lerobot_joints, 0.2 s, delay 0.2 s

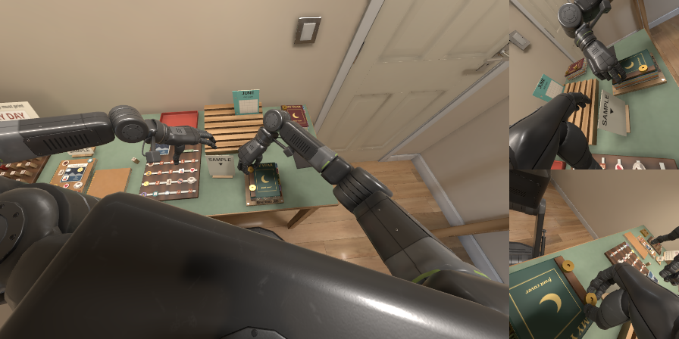R joints 51 -3 -66 64 81 -84 -80, 355 127 77, 0 0 -100, -72 69 0, 15, tips 16 33 124, 24 64 125, 5 61 125, -10 42 57, -22 42 51. L joints 95 94 -121 128 79 -34 -9, 308 315 162, 0 0 -100, -73 68 0, 96, tips 15 23 117, 21 -117 118, 4 -118 119, -13 -118 115, -28 -115 94. Torso joints 397. Base. Head 17 62. Camera 53 22 669, 45 13 -88, 29 -96 0
{"right_j1.pos": 50.8, "right_j2.pos": -3.2, "right_j3.pos": -66.5, "right_j4.pos": 63.9, "right_j5.pos": 80.8, "right_j6.pos": -84.3, "right_j7.pos": -79.7, "right_grip.pos": 15, "right_thumb_x.pos": 16.0, "right_thumb_y.pos": 33.2, "right_thumb_z.pos": 123.7, "right_index_x.pos": 23.7, "right_index_y.pos": 64.4, "right_index_z.pos": 125.4, "right_middle_x.pos": 5.1, "right_middle_y.pos": 61.4, "right_middle_z.pos": 124.7, "right_ring_x.pos": -9.8, "right_ring_y.pos": 41.6, "right_ring_z.pos": 56.5, "right_little_x.pos": -21.9, "right_little_y.pos": 41.9, "right_little_z.pos": 51.1, "left_j1.pos": 94.7, "left_j2.pos": 94.0, "left_j3.pos": -120.6, "left_j4.pos": 128.4, "left_j5.pos": 78.7, "left_j6.pos": -33.6, "left_j7.pos": -9.3, "left_grip.pos": 100, "left_thumb_x.pos": 15.0, "left_thumb_y.pos": 23.3, "left_thumb_z.pos": 117.1, "left_index_x.pos": 21.0, "left_index_y.pos": -117.0, "left_index_z.pos": 117.7, "left_middle_x.pos": 3.9, "left_middle_y.pos": -117.5, "left_middle_z.pos": 118.9, "left_ring_x.pos": -12.5, "left_ring_y.pos": -118.0, "left_ring_z.pos": 114.9, "left_little_x.pos": -28.3, "left_little_y.pos": -114.9, "left_little_z.pos": 94.4, "t1.pos": 396.6, "forward.pos": 0.0, "left.pos": 0.0, "turn_left.pos": 0.0, "pan.pos": 16.9, "tilt.pos": 61.9}

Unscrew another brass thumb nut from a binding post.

{"right_j1.pos": 59.4, "right_j2.pos": -9.1, "right_j3.pos": -77.5, "right_j4.pos": 51.2, "right_j5.pos": 92.5, "right_j6.pos": -89.3, "right_j7.pos": -100.0, "right_grip.pos": 0, "right_thumb_x.pos": 13.2, "right_thumb_y.pos": 50.5, "right_thumb_z.pos": 117.6, "right_index_x.pos": 22.1, "right_index_y.pos": 52.8, "right_index_z.pos": 121.4, "right_middle_x.pos": 6.2, "right_middle_y.pos": 54.2, "right_middle_z.pos": 122.0, "right_ring_x.pos": -10.6, "right_ring_y.pos": 42.1, "right_ring_z.pos": 55.9, "right_little_x.pos": -21.4, "right_little_y.pos": 41.1, "right_little_z.pos": 51.5, "left_j1.pos": 94.7, "left_j2.pos": 94.0, "left_j3.pos": -120.5, "left_j4.pos": 128.5, "left_j5.pos": 78.6, "left_j6.pos": -33.6, "left_j7.pos": -9.1, "left_grip.pos": 100, "left_thumb_x.pos": 15.1, "left_thumb_y.pos": 23.0, "left_thumb_z.pos": 117.2, "left_index_x.pos": 21.1, "left_index_y.pos": -116.9, "left_index_z.pos": 117.1, "left_middle_x.pos": 3.9, "left_middle_y.pos": -118.3, "left_middle_z.pos": 118.5, "left_ring_x.pos": -12.6, "left_ring_y.pos": -117.9, "left_ring_z.pos": 114.6, "left_little_x.pos": -28.1, "left_little_y.pos": -115.2, "left_little_z.pos": 94.1, "t1.pos": 396.2, "forward.pos": -0.1, "left.pos": -0.1, "turn_left.pos": 0.0, "pan.pos": 16.9, "tilt.pos": 61.9}
